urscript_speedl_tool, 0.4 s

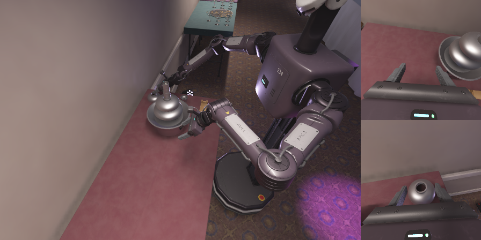R -199 881 1105, -74 61 27, 34 0 94, 74. L 0 703 552, -67 73 14, 19 -1 98, 80. Base. Camera 984, -1 75 66, 100 2 0

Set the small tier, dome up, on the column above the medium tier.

speedl(in_tool([-0.001, -0.008, 0.027, -0.01, 0.00, 0.01]), a=5) # right
rq_move(84) # right
speedl(in_tool([-0.073, -0.218, -0.023, 0.27, -0.02, -0.28]), a=5) # left
rq_move(69) # left
set_base([0.000, 0.000, 0.000])
